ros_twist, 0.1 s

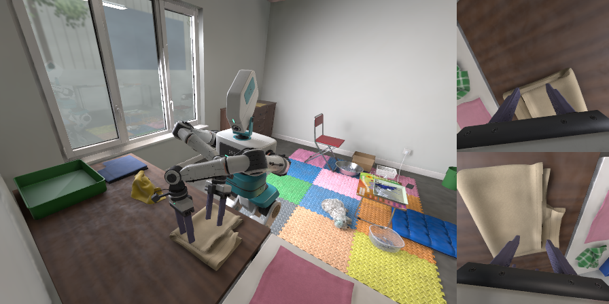R 413 151 849, 36 22 -91, 3 97 24, 70. L 547 138 848, 3 25 -97, -12 -96 -26, 70. Base. Camera 847 636 1478, -66 -63 -41, -70 71 3

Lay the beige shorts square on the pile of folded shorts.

right_twist: {linear: {x: 0.000, y: 0.000, z: 0.000}, angular: {x: 0.00, y: 0.00, z: 0.00}}
right_gripper: {position: 0.070}
left_twist: {linear: {x: 0.000, y: 0.000, z: 0.000}, angular: {x: 0.00, y: 0.00, z: 0.00}}
left_gripper: {position: 0.070}
cmd_vel: {linear: {x: 0.000, y: 0.000}, angular: {z: -0.40}}
